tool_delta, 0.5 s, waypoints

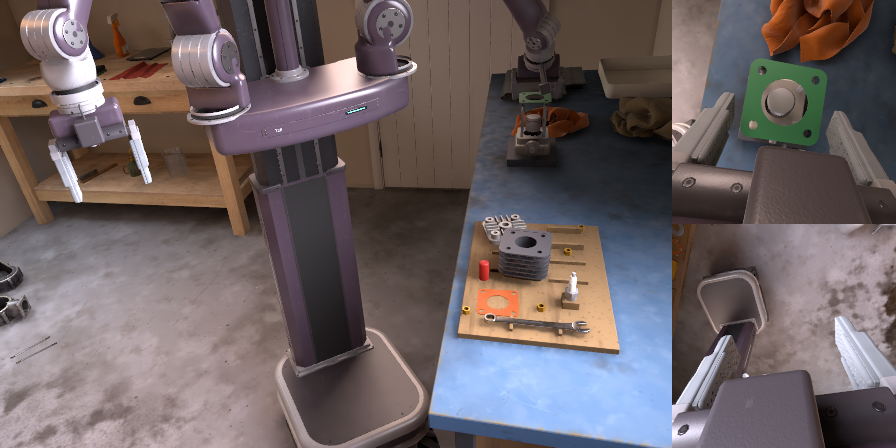R -394 341 763, 0 100 0, -93 0 -37, 94. L 456 512 1401, 15 82 55, 96 1 -28, 91. Base. Camera 706, -7 51 86, 99 13 0

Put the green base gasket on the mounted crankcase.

R500500500 L496499505500500500500 B500500500
